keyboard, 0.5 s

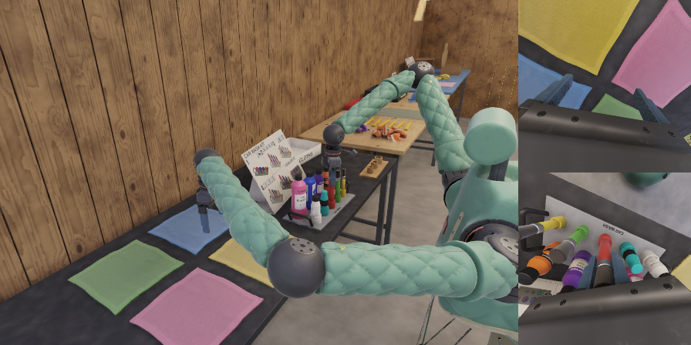R 283 634 1356, 0 100 0, -1 0 -100, 25. L -180 590 1000, 0 100 0, -32 0 -95, 110. Base. Camera 774, -2 39 92, 100 5 0

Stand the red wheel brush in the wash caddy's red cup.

R> a1 f13 w1 x6
